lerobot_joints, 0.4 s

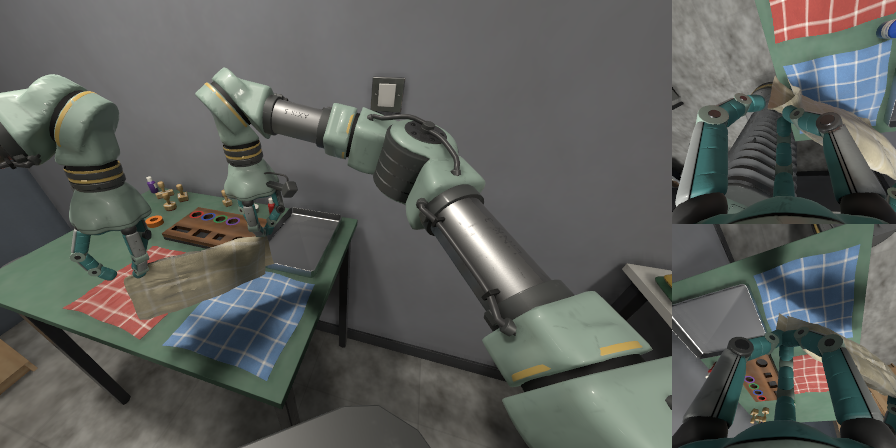R joints 105 8 -86 67 -127 129 93, 563 -32 220, 1 -5 -100, -17 98 -5, 0, tips 0 -6 146, 6 1 141, -7 7 147. L joints 112 31 -98 85 -117 126 -11, 525 189 220, -5 10 -99, 94 -34 -8, 18, tips 0 7 146, 28 -16 147, -10 -6 148. Torso joints 260. Base. Head -19 35. Camera 110 -33 533, 78 -26 -57, -32 -95 0
{"right_j1.pos": 104.9, "right_j2.pos": 8.0, "right_j3.pos": -86.4, "right_j4.pos": 66.6, "right_j5.pos": -127.4, "right_j6.pos": 129.2, "right_j7.pos": 93.4, "right_grip.pos": 0, "right_thumb_x.pos": 0.0, "right_thumb_y.pos": -5.9, "right_thumb_z.pos": 146.3, "right_index_x.pos": 5.6, "right_index_y.pos": 0.9, "right_index_z.pos": 140.9, "right_middle_x.pos": -6.6, "right_middle_y.pos": 7.5, "right_middle_z.pos": 146.7, "left_j1.pos": 111.7, "left_j2.pos": 30.6, "left_j3.pos": -97.5, "left_j4.pos": 85.4, "left_j5.pos": -117.5, "left_j6.pos": 126.5, "left_j7.pos": -10.9, "left_grip.pos": 12, "left_thumb_x.pos": 0.0, "left_thumb_y.pos": 6.8, "left_thumb_z.pos": 146.0, "left_index_x.pos": 28.4, "left_index_y.pos": -16.2, "left_index_z.pos": 146.8, "left_middle_x.pos": -9.6, "left_middle_y.pos": -5.7, "left_middle_z.pos": 147.9, "t1.pos": 259.8, "forward.pos": 0.0, "left.pos": 0.0, "turn_left.pos": 0.0, "pan.pos": -18.8, "tilt.pos": 34.6}

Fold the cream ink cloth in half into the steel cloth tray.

{"right_j1.pos": 104.9, "right_j2.pos": 8.2, "right_j3.pos": -86.3, "right_j4.pos": 67.0, "right_j5.pos": -127.4, "right_j6.pos": 129.2, "right_j7.pos": 93.5, "right_grip.pos": 19, "right_thumb_x.pos": 0.0, "right_thumb_y.pos": 19.3, "right_thumb_z.pos": 128.4, "right_index_x.pos": -14.9, "right_index_y.pos": -8.5, "right_index_z.pos": 124.9, "right_middle_x.pos": 24.3, "right_middle_y.pos": -13.6, "right_middle_z.pos": 118.3, "left_j1.pos": 111.8, "left_j2.pos": 30.5, "left_j3.pos": -97.5, "left_j4.pos": 85.4, "left_j5.pos": -117.5, "left_j6.pos": 126.5, "left_j7.pos": -10.8, "left_grip.pos": 10, "left_thumb_x.pos": 0.0, "left_thumb_y.pos": 5.9, "left_thumb_z.pos": 145.6, "left_index_x.pos": 28.0, "left_index_y.pos": -15.7, "left_index_z.pos": 146.7, "left_middle_x.pos": -6.7, "left_middle_y.pos": -3.6, "left_middle_z.pos": 146.4, "t1.pos": 259.8, "forward.pos": -0.1, "left.pos": -2.2, "turn_left.pos": 0.2, "pan.pos": -18.8, "tilt.pos": 34.6}
